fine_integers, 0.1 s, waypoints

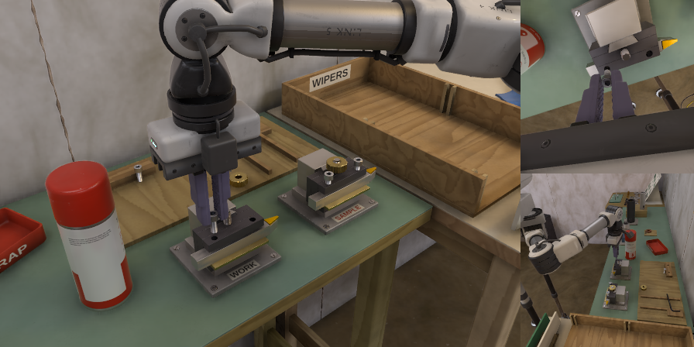R 655 -60 908, 0 0 -100, -32 -95 0, 11. Base. Camera 291 246 1267, 57 -61 -55, -74 -67 -2
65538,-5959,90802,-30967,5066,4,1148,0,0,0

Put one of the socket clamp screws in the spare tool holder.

65538,-5957,90279,-30962,5076,3,31,-16,-6,-1
